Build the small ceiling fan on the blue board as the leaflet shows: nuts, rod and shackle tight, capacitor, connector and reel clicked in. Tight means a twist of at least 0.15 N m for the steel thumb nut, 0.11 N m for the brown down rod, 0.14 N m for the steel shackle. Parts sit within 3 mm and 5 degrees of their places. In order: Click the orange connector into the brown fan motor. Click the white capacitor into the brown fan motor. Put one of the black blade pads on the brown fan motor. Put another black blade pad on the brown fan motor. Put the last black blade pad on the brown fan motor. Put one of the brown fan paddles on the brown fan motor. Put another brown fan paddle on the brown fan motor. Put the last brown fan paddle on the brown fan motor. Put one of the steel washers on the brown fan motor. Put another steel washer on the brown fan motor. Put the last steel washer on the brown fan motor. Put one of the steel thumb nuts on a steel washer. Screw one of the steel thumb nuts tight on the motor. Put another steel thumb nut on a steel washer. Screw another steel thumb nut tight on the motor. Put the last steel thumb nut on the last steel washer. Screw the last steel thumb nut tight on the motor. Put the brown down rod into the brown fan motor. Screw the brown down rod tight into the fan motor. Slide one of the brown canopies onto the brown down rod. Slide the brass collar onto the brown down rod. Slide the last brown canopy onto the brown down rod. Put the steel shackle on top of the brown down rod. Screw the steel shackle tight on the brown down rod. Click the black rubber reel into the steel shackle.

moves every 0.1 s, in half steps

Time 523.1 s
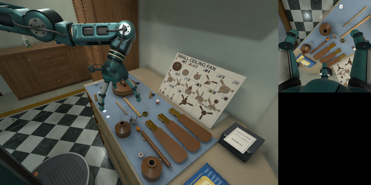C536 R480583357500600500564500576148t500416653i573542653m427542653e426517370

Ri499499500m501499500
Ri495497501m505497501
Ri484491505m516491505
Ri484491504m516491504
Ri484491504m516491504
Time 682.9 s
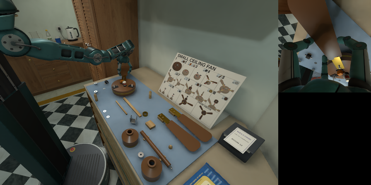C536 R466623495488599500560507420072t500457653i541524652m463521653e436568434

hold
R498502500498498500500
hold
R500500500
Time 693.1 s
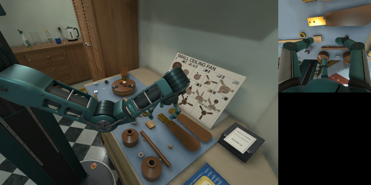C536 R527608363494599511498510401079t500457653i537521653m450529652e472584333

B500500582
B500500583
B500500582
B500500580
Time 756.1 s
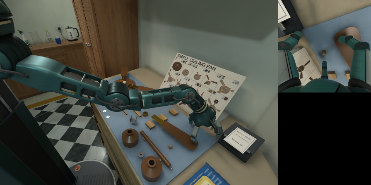C536 R572632349515599500404514525117t500425653i545526652m436537653e481575346

Ri502501502
R498502500i502501502
R498502498i501501502
R497502496i499500501
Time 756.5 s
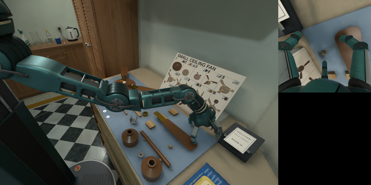C536 R572633349515599500404514525119t500425653i547527654m436537653e481575346

R497500496i497498499
R497500496i498499498
R497500496i500500498
R495500495i501501497
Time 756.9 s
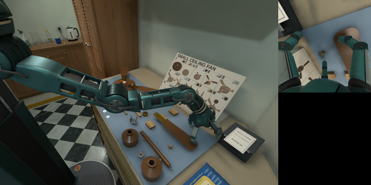C536 R571632348515599500404514525117t500425653i544525652m436537653e480577345

R495502495i502501498
R495502497i503501499
R495500497i503502501
Ri501501503
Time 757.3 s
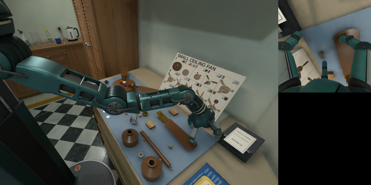C536 R570632347515599500404514525118t500425653i546526651m436537653e479578345

R498502498i497498503
Ri495497503
Ri495497503
R500500500i497498501
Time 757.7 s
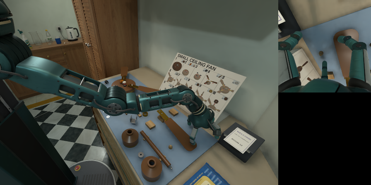C536 R570633347515599500404514525116t500425653i543525654m436537653e479579345

Ri500500499
Ri505503497
Ri506503497
Ri506503497
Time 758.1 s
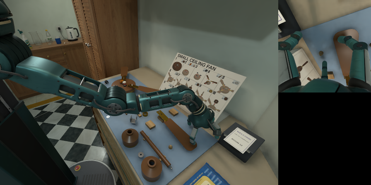C536 R570632347515599500404514525117t500425653i544526652m436537653e479579345

Rt500499500i506504497
Ri505503499
Ri502501501
Ri496498503
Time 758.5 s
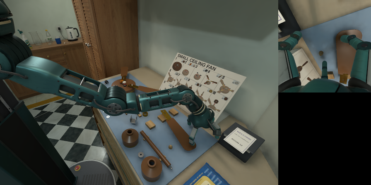C536 R570632347515599500404514525122t500424652i550529650m436537653e479579345

Rt500501500i494497504
Ri494497504
Ri493496503
Ri494497501
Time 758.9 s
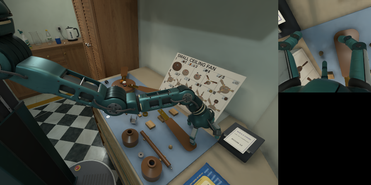C536 R570632347515599500404514525116t500425653i543525655m436537653e479579345

Ri497498499
Ri504502497
Ri506503497
Ri506503497
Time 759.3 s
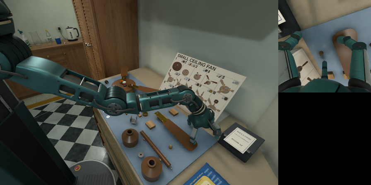C536 R570632347515599500404514525114t500425653i541524653m436537653e479579345

Rt500499500i507504497
Ri508504498
Ri507504501
Ri501501503
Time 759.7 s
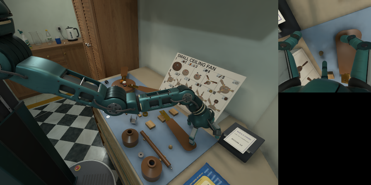C536 R570632347515599500404514525122t500424652i550529650m436537653e479579345

Ri494497504
Rt500501500i494497504
Ri492495503
Ri491495501
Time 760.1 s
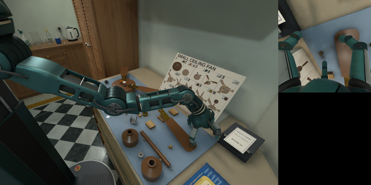C536 R570632347515599500404514525118t500425652i545526655m436537653e479579345

Ri492495498
Ri500500498
Ri506503497
Ri507504497
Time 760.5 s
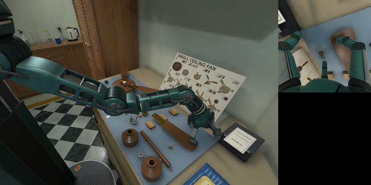C536 R570632347515599500404514525113t500425653i539522653m436537653e479579345

Ri508504497
Rt500499500i510506499
Ri510506501
Ri503502502
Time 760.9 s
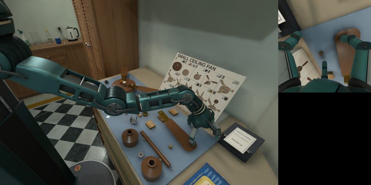C536 R570632347515599500404514525121t500424652i549528650m436537653e479579345

Ri496498503
Rt500501500i494496504
Ri492496503
Ri489494501
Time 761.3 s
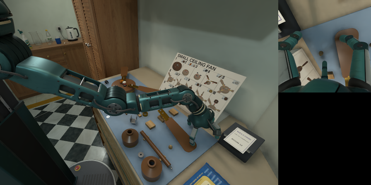C536 R570632347515599500404514525119t500425652i547527654m436537653e479579345

Ri489494499
Ri495497498
Ri503502497
Ri506504497
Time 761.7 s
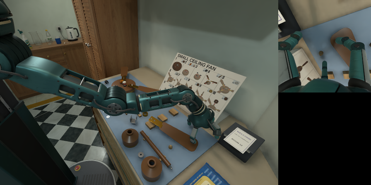C536 R570632347515599500404514525112t500425653i538522652m436537653e479579345

Ri508505498
Rt500499500i512507499
Ri509505501
Ri501501502
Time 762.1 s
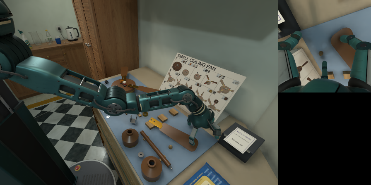C536 R570633347515599500404514525122t500424652i550529651m436537653e479579345

Ri496498502
Ri495497501
Rt500501500i496498500
Ri494497500
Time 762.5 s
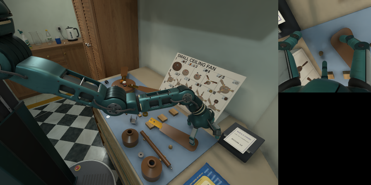C536 R570632347515599500404514525120t500424652i547527652m436537653e479579345

Rt500510500i507504500m504498500
R502496500m509495500
R500490500t500508500m509495500
R496480501t500505500m503498500
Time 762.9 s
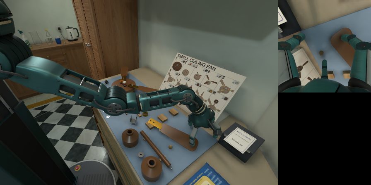C536 R570632347515599500404514525113t500433652i552530653m442534653e479579345

R486478500500498502500t500502500
R472484502501496506500t500505500i493496500m507496500
R460492502501494508500t500501500i501500500m501499500
R452500501501492510500t500504500i496498500m504498500
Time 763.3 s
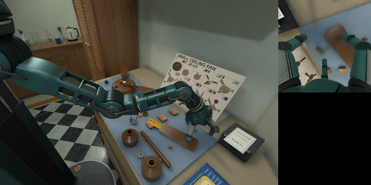C536 R565628347512599500403511522104t500438653i550529653m447531653e476583344

R452504501501492510500t500499500i504502500m499501500
R456508500501492510500
R468512501501494508500
R482512501
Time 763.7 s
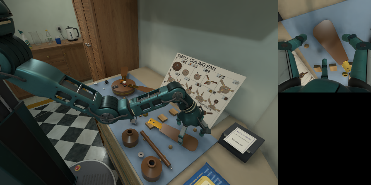C536 R555630347506600502402505517107t500438653i554531653m446531653e471589343

R494508501
R498504500500500502500
hold
hold
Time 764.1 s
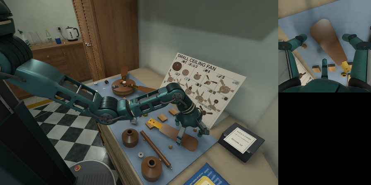C536 R554631347504600502401504517108t500437653i554531653m446531653e471590343

hold
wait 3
R501508504
R501514508500498500500
R499520510500496500500
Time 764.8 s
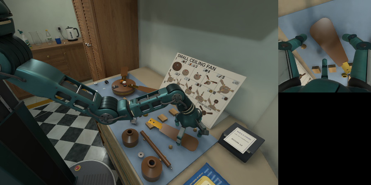C536 R554632348504600502401504516108t500437653i554531653m446531653e471590344

R501522510
R503520508
R505512507
R505504507
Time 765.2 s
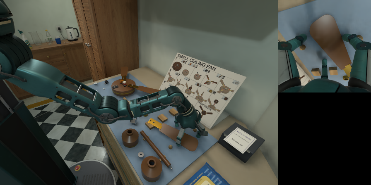C536 R555636350504600502401504515108t500437653i554531653m446531653e470590344

R505500507
R505500509
R507500509
R507500509
